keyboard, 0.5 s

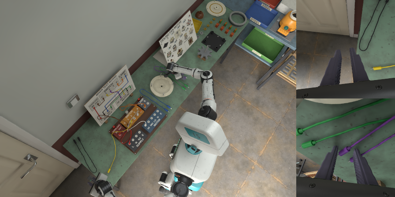R 387 1808 971, 54 83 15, -26 0 97, 36. L -287 1631 108, -46 86 20, 40 0 91, 20. Base. Camera 1825, 4 92 39, 100 -5 0

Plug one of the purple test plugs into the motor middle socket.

R> x36
